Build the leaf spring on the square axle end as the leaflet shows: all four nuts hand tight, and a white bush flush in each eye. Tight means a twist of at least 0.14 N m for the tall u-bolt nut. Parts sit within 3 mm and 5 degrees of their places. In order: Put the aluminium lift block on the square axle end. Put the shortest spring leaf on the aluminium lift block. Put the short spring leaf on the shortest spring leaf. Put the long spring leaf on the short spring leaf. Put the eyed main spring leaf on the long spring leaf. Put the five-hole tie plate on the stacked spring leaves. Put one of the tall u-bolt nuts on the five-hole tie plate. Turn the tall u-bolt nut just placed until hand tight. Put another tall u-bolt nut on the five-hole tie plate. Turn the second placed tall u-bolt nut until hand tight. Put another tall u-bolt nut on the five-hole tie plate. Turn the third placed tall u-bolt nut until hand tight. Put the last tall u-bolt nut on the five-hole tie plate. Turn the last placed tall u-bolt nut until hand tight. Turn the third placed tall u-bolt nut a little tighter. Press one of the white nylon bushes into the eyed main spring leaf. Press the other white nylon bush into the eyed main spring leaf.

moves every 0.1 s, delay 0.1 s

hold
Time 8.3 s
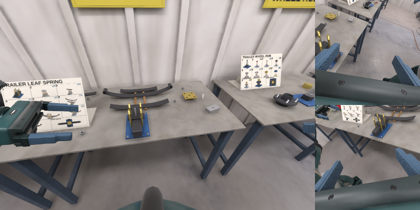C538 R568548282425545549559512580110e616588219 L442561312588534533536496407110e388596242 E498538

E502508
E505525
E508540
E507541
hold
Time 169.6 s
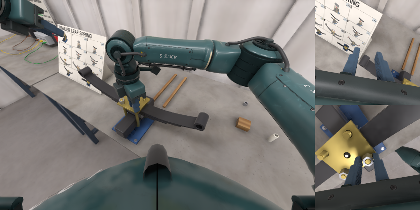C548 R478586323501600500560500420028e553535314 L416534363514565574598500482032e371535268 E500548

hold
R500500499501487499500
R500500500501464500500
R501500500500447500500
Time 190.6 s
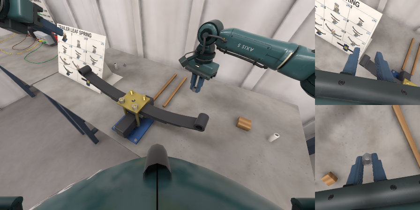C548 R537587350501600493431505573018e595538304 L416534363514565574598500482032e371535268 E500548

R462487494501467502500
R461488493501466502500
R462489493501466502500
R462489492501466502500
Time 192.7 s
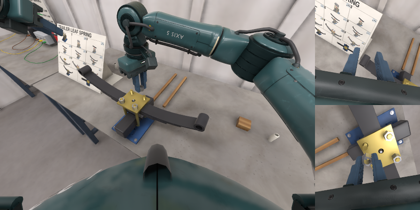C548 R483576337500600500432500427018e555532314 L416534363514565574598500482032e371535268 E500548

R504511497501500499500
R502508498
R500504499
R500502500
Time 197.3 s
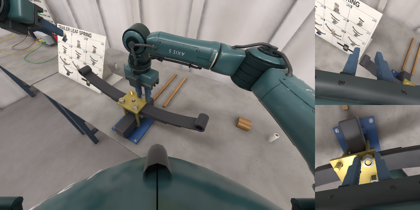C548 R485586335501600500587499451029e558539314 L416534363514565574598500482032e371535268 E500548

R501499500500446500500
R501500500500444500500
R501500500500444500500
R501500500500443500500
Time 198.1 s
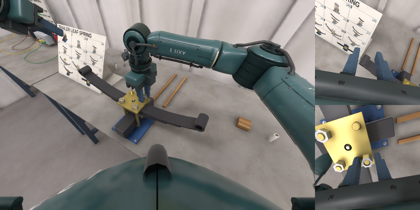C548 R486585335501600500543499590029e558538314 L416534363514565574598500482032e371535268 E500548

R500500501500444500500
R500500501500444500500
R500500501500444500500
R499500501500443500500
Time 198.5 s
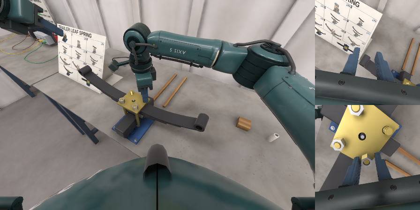C548 R486586336501600500462500592029e558537314 L416534363514565574598500482032e371535268 E500548

R499500500500444500500
R499500500500444500500
R500500501500443500500
R499500501500444500500
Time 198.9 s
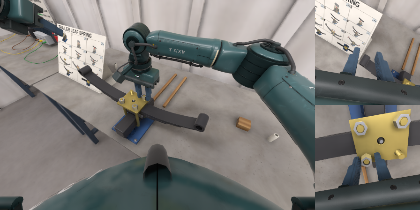C548 R486585336501600501406501533029e558537314 L416534363514565574598500482032e371535268 E500548

R499500500500444500500
R499500499500448500500
R500500499500467500500
R500500500500488500471
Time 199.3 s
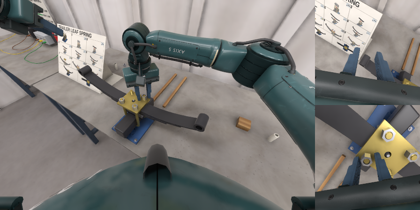C548 R485585336501600501409501458029e558537314 L416534363514565574598500482032e371535268 E500548

hold
R500500500500504500500
R500500500500523500500
R500500500500544500500
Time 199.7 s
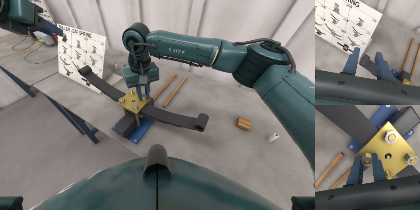C548 R485585336501600501409501460019e558537314 L416534363514565574598500482032e371535268 E500548

R500500500500554500500
R500500500500557500500
R500500500500557500500
R500500499500556500500
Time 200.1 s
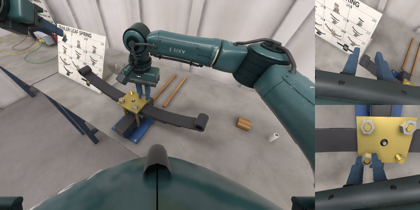C548 R486585336501600501407501537018e558537314 L416534363514565574598500482032e371535268 E500548

R499500499500556500500
R499500499500556500500
R499500500500556500500
R498500500500557500500
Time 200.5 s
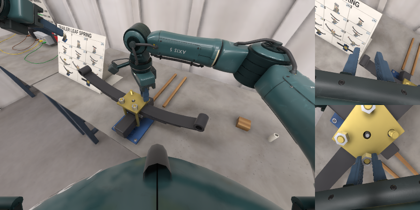C548 R486586335502600500465500594018e558537314 L416534363514565575598500482032e371535268 E500548

R498500500500557500500
R498500500500557500500e500504501
R498500501501557500500
R498500501501556500500
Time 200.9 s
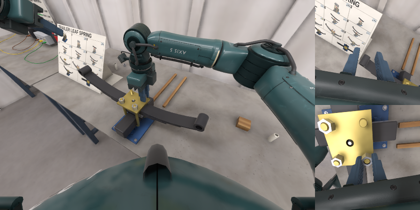C548 R486585335501600500546499589018e559537314 L416534363514565574598500482032e371535268 E500548

R498500501501556500500
R498500502501557500500
R498500502501557500500
R498500502501557500500
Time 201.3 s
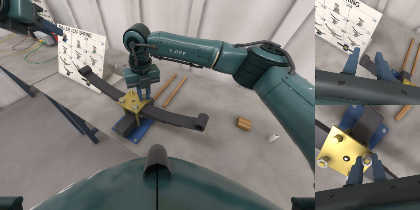C548 R486585334501600500597499525018e558538314 L416534363514565575598500482032e371535268 E500548

R498500503501556500500
R499500503501553500500
R499500503500533500500
R500500502500513500500
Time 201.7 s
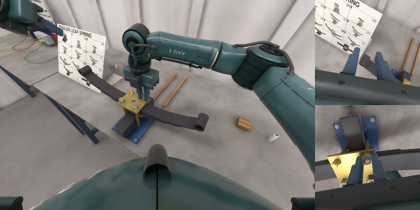C548 R485586335501600500587499450018e558538314 L416534363514565575598500482032e371535268 E500548

hold
hold
R500500502501499500511
hold
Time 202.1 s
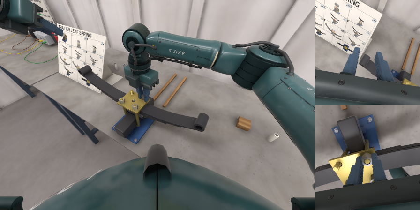C548 R485586335501600500584499446019e558538314 L416534363514565575598500482032e371535268 E500548

hold
R500500500500500500500
R500500500500496500500
R500500500500477500500
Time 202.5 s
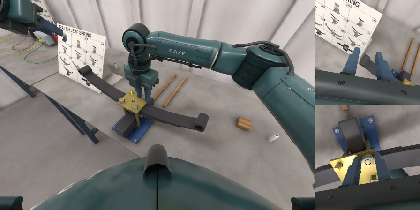C548 R485586335501600501585500447029e558538314 L416534363514565574598500482032e371535268 E500548

R501500500500456500500
R501500500500446500500
R501500500500444500500
R501500500500444500500
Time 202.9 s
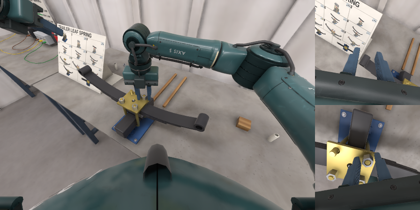C548 R486586335501600500600499508029e558538314 L416534363514565574598500482032e371535268 E500548

R501500500500444500500
R500500501500444500500
R500500501500444500500
R500500501500444500500
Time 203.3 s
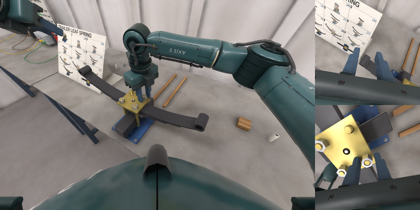C548 R486586335501600500561499579029e558537314 L416534363514565574598500482032e371535268 E500548

R500500501500444500500
R500500501500444500500
R500500500500443500500
R500500500500443500500
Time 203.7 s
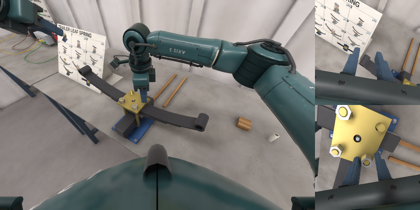C548 R486586335501600501482500598029e558537314 L416534363514565574598500482032e371535268 E500548

R500500501500444500500
R500500501500444500500
R500500501500444500500
R499500500500444500500
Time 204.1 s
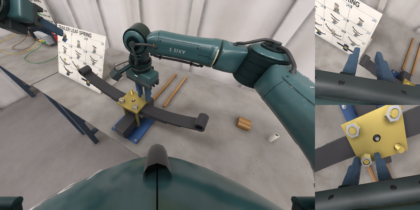C548 R486586336501600501415500552029e558537314 L416534363514565574598500482032e371535268 E500548

R499500500500444500500
R499500500500444500500
R499500500500447500500
R499500500500467500500
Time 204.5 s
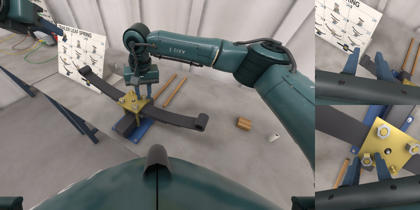C548 R485586336501600501404501472029e558536314 L416534363514565574598500482032e371535268 E500548

R500500500500488500471
hold
R500500500500504500500
R500500500500523500500
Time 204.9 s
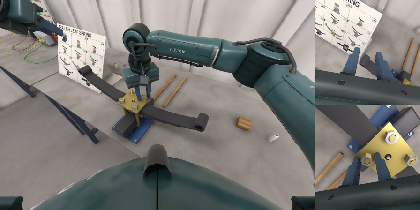C548 R485586336501600501411501454029e558536314 L416534363514565574598500482032e371535268 E500548

R501500500500544500500
R501500500500554500500
R500500500499556500500
R500500499500556500500
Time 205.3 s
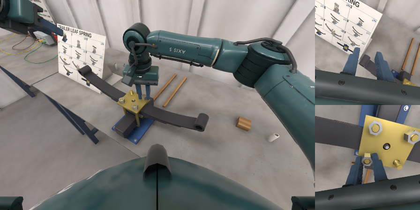C548 R486586336501600501401501516020e558536314 L416534363514565574598500482032e371535268 E500548

R500500499500557500500
R500500500500557500500
R499500500500556500500
R499500500500556500500e501504501
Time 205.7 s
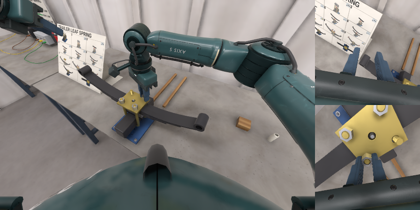C548 R486586335502600500446501584018e558536314 L416534363514565575598500482032e371535268 E500548

R499500500500557500500
R499500500500556500500
R498500500501556500500
R498500501501556500500
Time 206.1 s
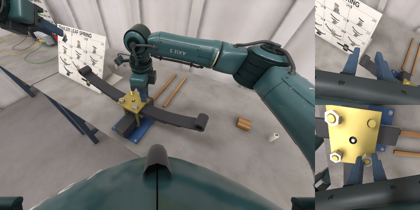C548 R486586335501600500527499596018e559538314 L416534363514565575598500482032e371535268 E500548

R498500501500556500500
R498500501500557500500
R498500501501557500500
R498500502501556500500
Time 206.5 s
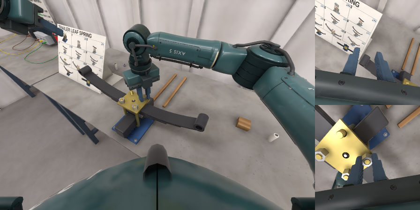C548 R486586335502600500590499544018e558538314 L416534363514565575598500482032e371535268 E500548

R498500502501556500500
R498500502501557500500
R499500502501553500500e498505500
R499500502501533500500
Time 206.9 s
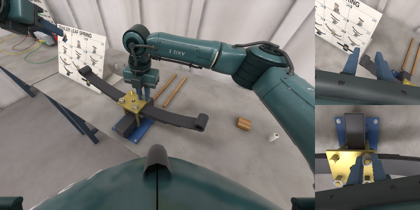C548 R485586335501600500593499464018e558538314 L416534363514565575598500482032e371535268 E500548

R500500502501512500511
hold
R500500501500496500500
R500500500500476500500
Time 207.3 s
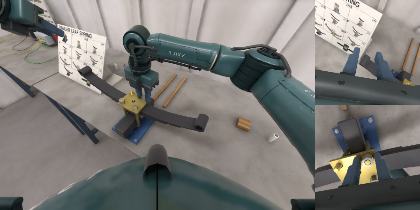C548 R485586335501600501584500447029e558540314 L416535363514565574598500482032e371535268 E500548

R500500500500455500500
R501500500500446500500
R501500500500444500500
R501500500501444500500
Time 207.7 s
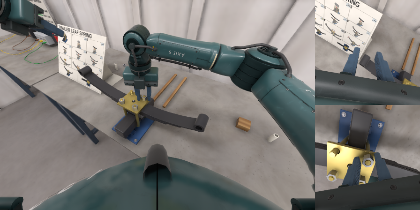C548 R486586335501600500600499508029e558539314 L416534363514565574598500482032e371535268 E500548

R501500500500444500500
R501500501500444500500
R500500501500443500500
R500500500500444500500
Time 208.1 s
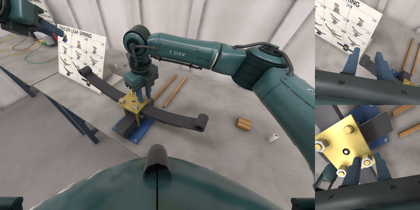C548 R486587335501600501561499580029e558538314 L416534363514565574598500482032e371535268 E500548

R500500500500444500500
R500500501500444501500
R500499501500444500500
R500499501500444500500
